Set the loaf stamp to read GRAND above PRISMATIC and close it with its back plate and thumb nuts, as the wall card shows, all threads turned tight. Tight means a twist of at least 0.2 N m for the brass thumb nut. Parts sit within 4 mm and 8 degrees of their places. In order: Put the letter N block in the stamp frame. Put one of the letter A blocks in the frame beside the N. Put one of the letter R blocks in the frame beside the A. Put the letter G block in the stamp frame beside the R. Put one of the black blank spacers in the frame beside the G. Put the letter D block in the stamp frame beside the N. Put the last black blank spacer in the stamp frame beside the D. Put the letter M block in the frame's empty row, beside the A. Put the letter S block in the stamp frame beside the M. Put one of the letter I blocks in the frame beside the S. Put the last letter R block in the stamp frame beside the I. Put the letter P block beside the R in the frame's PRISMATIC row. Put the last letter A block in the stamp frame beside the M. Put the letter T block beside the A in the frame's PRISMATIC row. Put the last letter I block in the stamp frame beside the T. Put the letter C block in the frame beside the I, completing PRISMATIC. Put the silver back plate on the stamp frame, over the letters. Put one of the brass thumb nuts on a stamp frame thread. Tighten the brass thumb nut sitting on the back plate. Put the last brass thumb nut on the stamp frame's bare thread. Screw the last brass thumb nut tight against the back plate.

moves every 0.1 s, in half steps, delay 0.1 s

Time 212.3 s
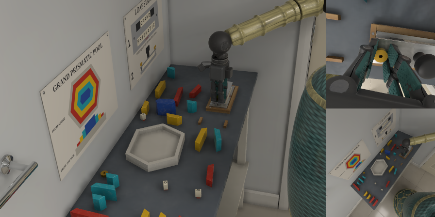C532 R542722623500600499553501585021e656638655

R500502500500602500500e497490497
R500502500500584500500
R500502500500556500500
R500502500500540500500
R500502500500534500500e500500500
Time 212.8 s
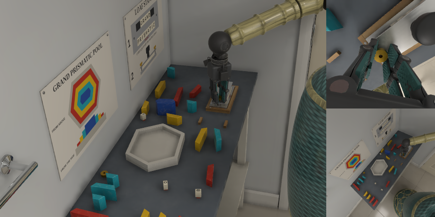C532 R542722622500600499596500527021e655635654

R500502500500534500500
R500502500500534500500
R500502500500538500500
R500502500500562500500e503496500
R500502500500586500500
